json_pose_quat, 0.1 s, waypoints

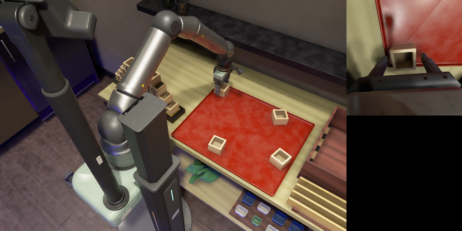R -30 -591 822, 0 0 -100, -7 100 0, 84. Base. Camera -509 296 1795, 44 -47 -76, -78 -62 -7
{"arm": {"position": [-0.030, -0.591, 0.822], "rotation": [0.001, -0.034, 0.999, 0.001], "gripper": 0.084}, "base": [0.000, 0.000, 0.000]}

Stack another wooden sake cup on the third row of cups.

{"arm": {"position": [-0.030, -0.591, 0.818]}}
